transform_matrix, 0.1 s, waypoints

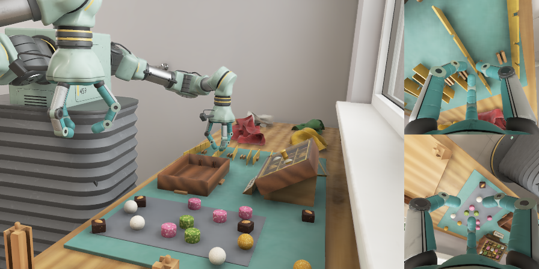R 318 -420 230, 0 1 -100, 0 100 1, 44, tips 0 -30 132, 26 15 132, -26 15 132. L 455 274 49, 0 0 -100, -100 7 0, 20, tips 0 18 147, 16 -9 146, -16 -9 147. Base. Camera 676 -999 384, -22 95 -22, 97 23 4
right matrix: -1.000 0.000 0.004 0.318 0.000 1.000 0.007 -0.420 -0.004 0.007 -1.000 0.230; gripper: 0.044; thumb: 0.000 -0.030 0.132; index: 0.026 0.015 0.132; middle: -0.026 0.015 0.132
left matrix: -0.069 -0.998 -0.004 0.455 -0.998 0.069 -0.004 0.274 0.004 0.004 -1.000 0.049; gripper: 0.020; thumb: 0.000 0.018 0.147; index: 0.016 -0.009 0.146; middle: -0.016 -0.009 0.147
base: 0.000 0.000 0.000

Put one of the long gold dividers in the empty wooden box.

right matrix: -1.000 0.000 -0.002 0.318 0.000 1.000 -0.002 -0.419 0.002 -0.002 -1.000 0.231; thumb: 0.000 -0.031 0.133
left matrix: -0.070 -0.998 -0.001 0.455 -0.998 0.070 0.005 0.274 -0.005 0.001 -1.000 0.033; gripper: 0.021; middle: -0.016 -0.010 0.146
base: 0.000 0.001 0.000
